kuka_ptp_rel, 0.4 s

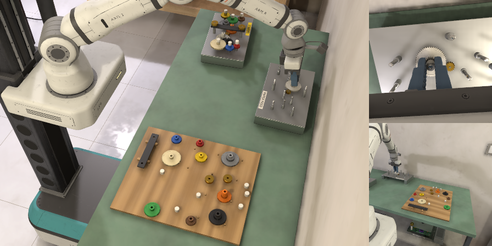R joints -22 58 63 -6 48 25, 754 259 923, 21 1 -98, 0 -100 -1, 12. Torso joints 545. Base. Camera 714 -822 1893, -20 62 -76, 95 31 0

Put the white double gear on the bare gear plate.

PTP_REL {A1 0.00, A2 0.33, A3 -0.30, A4 -0.02, A5 0.01, A6 0.02}
GRIP(22.3)
